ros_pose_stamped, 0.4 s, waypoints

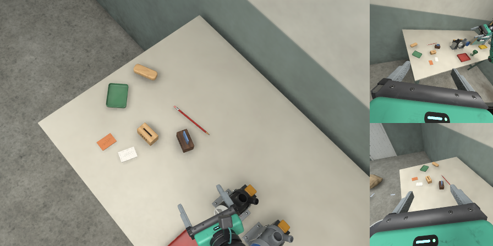R 407 -543 1142, 82 29 -49, 40 -91 14, 98. L 698 79 1246, 12 -84 -52, -98 -19 9, 110. Camera 235 -424 2052, 39 -9 -92, -5 -100 8
right_pose: {position: {x: 0.4070, y: -0.5428, z: 1.1417}, orientation: {x: -0.838, y: -0.211, z: -0.501, w: 0.045}}
right_gripper: {position: 0.0980}
left_pose: {position: {x: 0.6979, y: 0.0791, z: 1.2464}, orientation: {x: 0.688, y: -0.537, z: 0.352, w: 0.339}}
left_gripper: {position: 0.1100}

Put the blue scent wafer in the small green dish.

right_pose: {position: {x: 0.4742, y: -0.5262, z: 1.0959}, orientation: {x: -0.802, y: -0.356, z: -0.429, w: -0.217}}
right_gripper: {position: 0.0900}
left_pose: {position: {x: 0.6978, y: 0.0794, z: 1.2465}, orientation: {x: 0.688, y: -0.537, z: 0.353, w: 0.339}}
